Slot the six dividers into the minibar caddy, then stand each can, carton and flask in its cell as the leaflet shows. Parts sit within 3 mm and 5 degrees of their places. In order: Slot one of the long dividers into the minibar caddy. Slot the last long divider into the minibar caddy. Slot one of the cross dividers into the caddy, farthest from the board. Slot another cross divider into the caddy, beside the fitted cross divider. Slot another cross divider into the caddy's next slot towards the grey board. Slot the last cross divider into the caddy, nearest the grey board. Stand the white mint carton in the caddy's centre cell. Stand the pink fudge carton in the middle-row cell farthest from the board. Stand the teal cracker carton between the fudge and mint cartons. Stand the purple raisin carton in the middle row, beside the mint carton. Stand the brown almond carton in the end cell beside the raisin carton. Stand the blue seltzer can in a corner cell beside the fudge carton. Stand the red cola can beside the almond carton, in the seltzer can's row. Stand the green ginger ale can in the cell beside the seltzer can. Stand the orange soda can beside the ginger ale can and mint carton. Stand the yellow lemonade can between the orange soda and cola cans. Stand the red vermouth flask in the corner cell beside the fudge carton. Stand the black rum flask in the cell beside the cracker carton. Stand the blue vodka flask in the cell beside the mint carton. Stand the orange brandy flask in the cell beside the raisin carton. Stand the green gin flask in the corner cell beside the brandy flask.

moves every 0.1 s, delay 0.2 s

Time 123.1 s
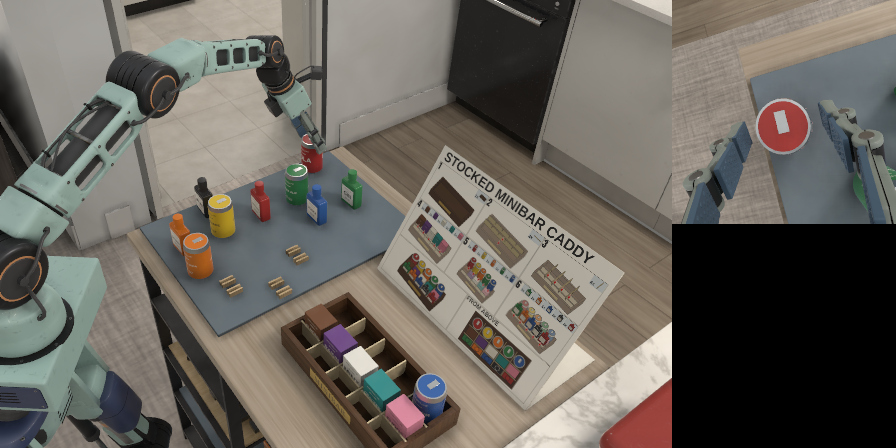C542 R490733580534592522555499417069e423645492

hold
R499500500500500500473
hold
R500500500
hold
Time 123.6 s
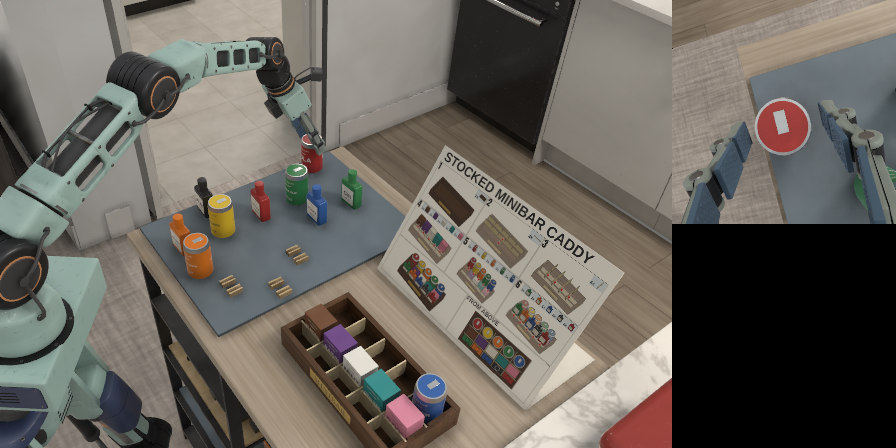C542 R490733580534592522555499417067e423645492

hold
hold
R500499500
R500491499500500500490
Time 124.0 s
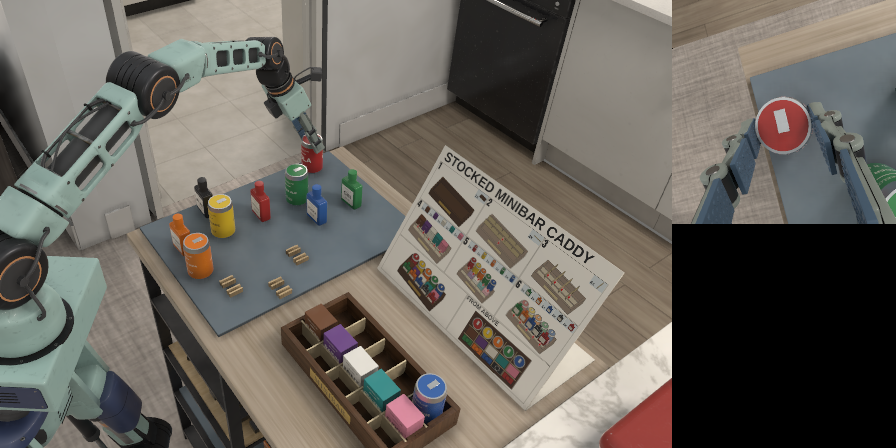C542 R490733580534592522555500417049e423645492

R501479497
R501465492
R502456485
R504458473
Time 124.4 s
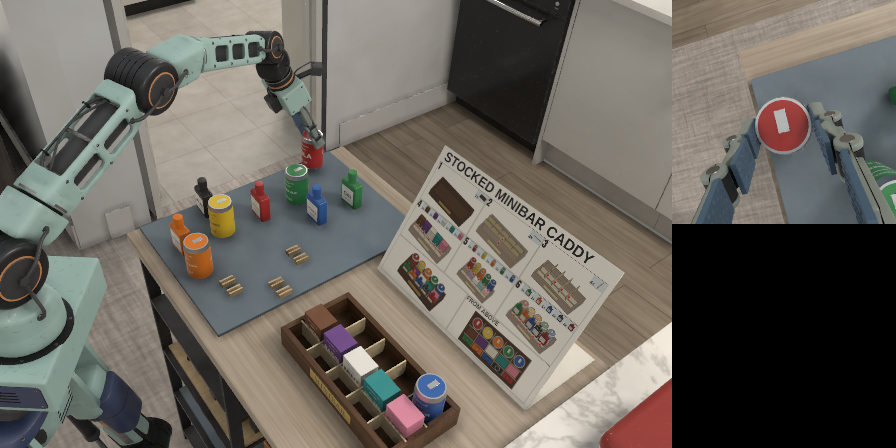C542 R490728579534592522555500417049e423643491

R506463464e500461469
R506471457
R506478453
R507485450
